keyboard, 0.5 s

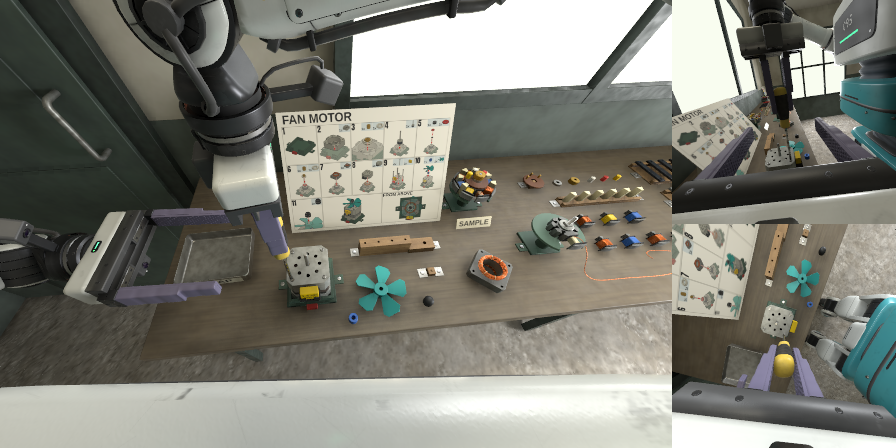R -87 295 193, 0 100 0, 26 0 -97, 28. L -179 316 183, 99 5 10, 10 0 -100, 112. Base. Head -1 54. Camera 1354, 0 81 59, 100 0 0

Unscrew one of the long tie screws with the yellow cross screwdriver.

R> s1 e64 x28
